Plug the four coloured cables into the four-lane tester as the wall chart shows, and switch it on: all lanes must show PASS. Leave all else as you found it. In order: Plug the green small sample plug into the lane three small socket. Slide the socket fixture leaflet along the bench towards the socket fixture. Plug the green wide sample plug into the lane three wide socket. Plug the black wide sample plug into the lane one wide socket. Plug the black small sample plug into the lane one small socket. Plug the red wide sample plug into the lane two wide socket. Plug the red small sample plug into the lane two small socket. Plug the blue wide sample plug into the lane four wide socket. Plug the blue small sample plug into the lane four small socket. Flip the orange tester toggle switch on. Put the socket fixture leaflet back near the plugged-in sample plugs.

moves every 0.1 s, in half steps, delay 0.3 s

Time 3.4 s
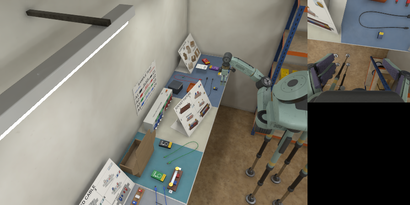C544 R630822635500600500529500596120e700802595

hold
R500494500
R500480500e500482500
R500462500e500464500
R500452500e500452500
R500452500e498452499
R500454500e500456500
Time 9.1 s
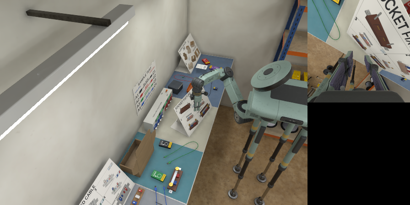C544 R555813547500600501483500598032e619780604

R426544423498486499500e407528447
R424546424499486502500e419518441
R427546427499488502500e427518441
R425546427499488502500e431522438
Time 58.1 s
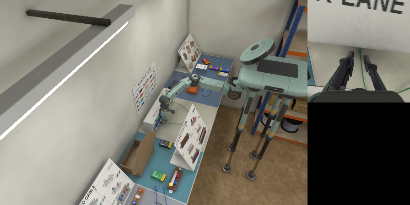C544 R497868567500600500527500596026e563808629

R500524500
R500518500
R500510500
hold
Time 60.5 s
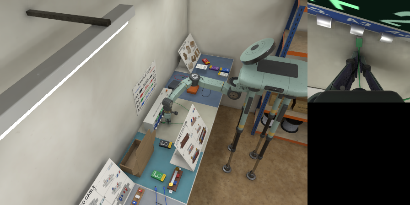C544 R502875567500600500518500598003e564812633

R519498497
hold
R503500499500500500532
hold
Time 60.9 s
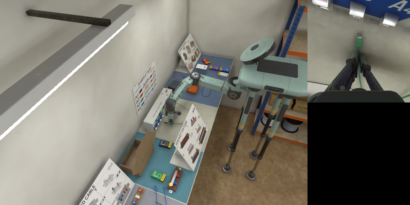C544 R509875566500600500518500598003e566810636

hold
hold
hold
hold
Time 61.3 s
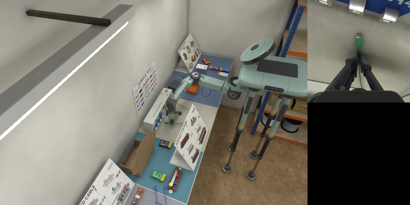C544 R510875566500600500518500598009e566810637

hold
hold
hold
hold
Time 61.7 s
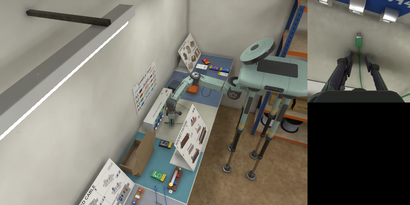C544 R510875566500600500518500598036e566810637

R493490501
R484480502
R472466503
R467460506
R470462505
R479472504
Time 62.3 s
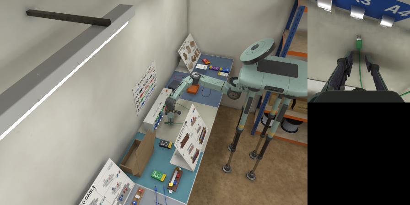C544 R508872566500600500518500598036e566810636

R488486502
hold
hold
R500500500
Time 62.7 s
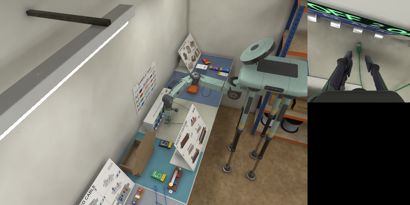C544 R502865567500600500518500598036e565807632

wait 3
R500514500500498500500e500500500
R499528502e499506502
R499540502500496500500
R501544503500496500500
R502534501
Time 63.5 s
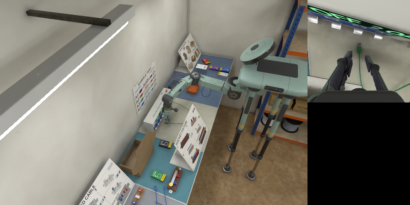C544 R502866567500600500517500598036e565807632

R499520502
hold
R500504500
hold
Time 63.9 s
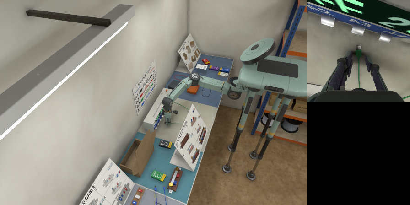C544 R502874567500600500515500599036e564811633

R500500500500498500464
hold
R500500500
hold
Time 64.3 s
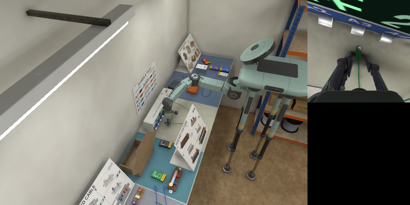C544 R502875567500600500515500599035e564812633

hold
hold
hold
hold
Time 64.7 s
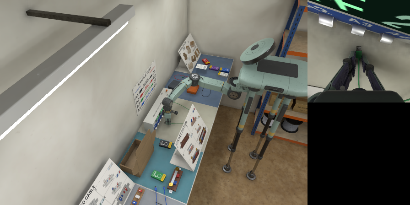C544 R502875567500600500514500599015e564812633

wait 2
R500494500
R498486499500502500500
R494476498500506500500
R490470493500512500500
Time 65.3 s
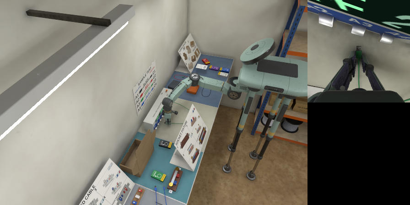C544 R502875567500600500514500599015e564812633

R482468490500516500500
R479470489500518500500e493482471
R482480492500516500500
R487488495500514500500
